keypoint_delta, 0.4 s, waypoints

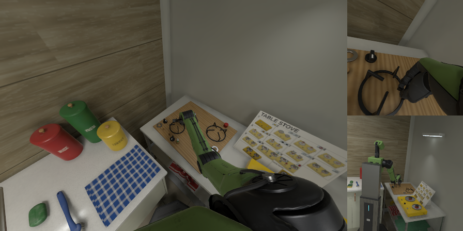R 63 703 553, 0 100 0, -5 0 100, 0, tips 14 39 124, 25 52 125, 6 54 125, -10 38 59. Base. Head -18 48. Camera 1614, 0 74 67, 100 0 0

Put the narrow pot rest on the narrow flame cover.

R502462498494501500496501500t504527487i496486494m499489494r500500500 B500500500
